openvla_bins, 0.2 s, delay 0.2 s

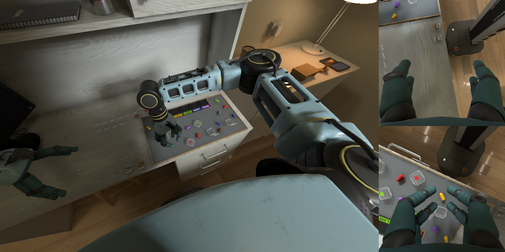R -73 58 525, 19 67 71, -68 62 -40, 19, tips 19 -18 131, 19 17 131, -19 17 131, -19 -17 131. L -383 137 385, 41 41 81, 21 82 -52, 112, tips 19 66 131, 19 -66 131, -19 -66 131, -19 66 131. Base. Head -22 57. Camera 562, 0 -54 -84

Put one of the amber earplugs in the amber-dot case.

128 133 135 128 128 128 42 128 128 128 128 128 128 128 128 128 128 128 128 128 128 128 128 128 128 255 128 128 128 128 128 128 128 128 128 128 128 128 128 128 128 128 128
